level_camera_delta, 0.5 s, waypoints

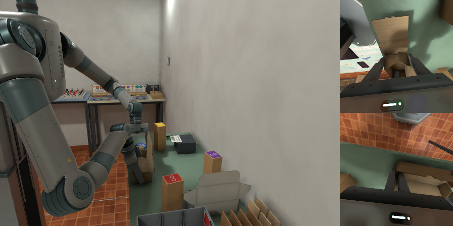R -114 593 815, 30 95 11, -24 -4 97, 10. L -149 570 992, 14 85 -51, 96 0 27, 86. Base. Camera 619, 1 31 95, 100 -3 0

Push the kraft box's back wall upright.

R499500505496498500494 L499503496500501500496 B500500500
